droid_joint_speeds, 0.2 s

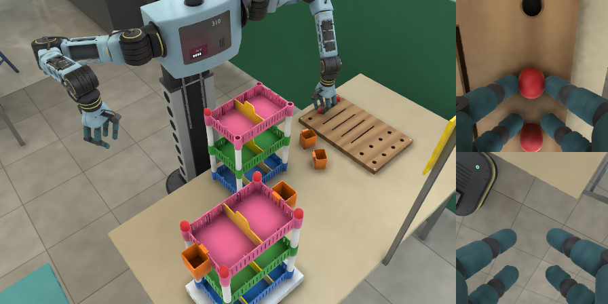R joints 92 125 -78 135 99 -100 67, 234 -447 326, 0 0 -100, 55 -84 0, 23, tips 19 -20 131, 19 20 131, -19 20 131, -19 -20 131. L joints 75 93 -124 108 71 -43 29, 274 458 19, 0 0 -100, -100 -10 0, 19, tips 19 17 132, 19 -18 132, -19 -16 131, -19 16 131. Torso joints 738. Base. Camera 1152 -543 1144, -59 34 -74, 54 84 -5

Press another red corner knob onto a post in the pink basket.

[0.00, 0.00, 0.00, 0.00, 0.00, 0.00, 0.00, 0.79, 0.000, 0.000, 0.000, 0.000, 0.000, 0.000, 0.000, 0.000, 0.000, 0.000, 0.000, 0.000, 0.00, 0.00, 0.00, 0.00, 0.00, 0.00, 0.00, 0.98, 0.000, -0.065, -0.032, 0.000, 0.109, -0.062, 0.000, 0.100, -0.055, 0.000, -0.100, -0.055, 0.000, 0.000, 0.000, 0.00]
